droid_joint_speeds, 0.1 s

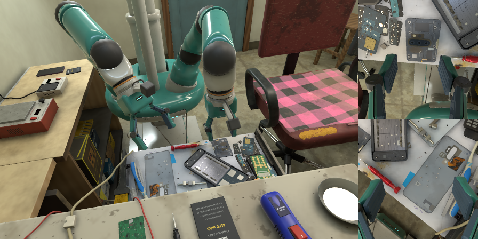R joints -24 36 76 -10 43 -15, 627 16 98, 46 37 -81, 64 -77 1, 87. L joints -10 45 52 -24 88 12, 601 192 46, 0 7 -100, 0 -100 -7, 55. Torso joints 278. Camera 1025 52 498, -75 4 -66, 13 99 -9

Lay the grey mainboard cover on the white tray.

[0.00, 0.01, -0.01, 0.00, 0.01, 0.00, 0.10, -0.05, -0.50, 0.37, 0.01, 0.14, 0.00, 0.43, -0.001]
